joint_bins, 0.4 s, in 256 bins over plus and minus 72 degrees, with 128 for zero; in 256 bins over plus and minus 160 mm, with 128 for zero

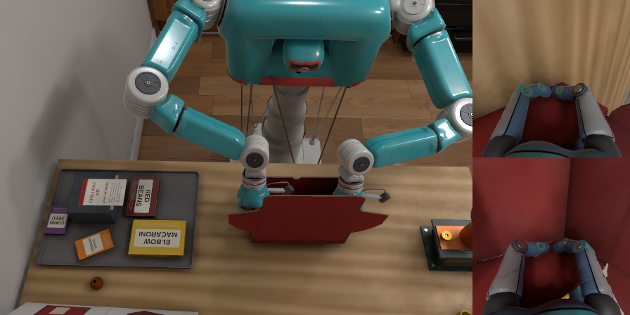R joints 86 42 -92 101 -124 65 -48, 536 -124 847, 48 1 -87, 64 -69 35, 13, tips 0 -13 119, 13 0 119, 0 13 119, -13 0 119. L joints 67 36 -68 99 -136 82 115, 538 113 841, 49 1 -87, 68 62 39, 16, tips 0 10 120, 9 0 119, 0 -19 119, -14 0 121. Torso joints 404. Base. Camera 967 -151 1899, -51 -2 -86, -3 100 0

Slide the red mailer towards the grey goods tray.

128 128 128 128 128 128 128 0 128 128 128 128 128 128 128 128 128 128 128 128 128 128 128 128 128 128 128 2 128 128 128 128 128 128 128 128 128 128 128 128 128 146 128 128
